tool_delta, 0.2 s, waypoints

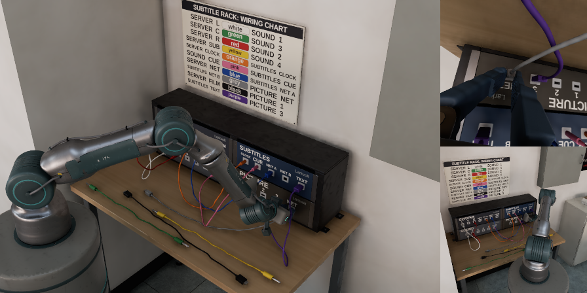R 219 1103 1389, 48 54 69, -78 -11 62, 15. Base. Camera 1170, 0 52 85, 100 1 0

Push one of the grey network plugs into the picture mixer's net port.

R496501505500500500493
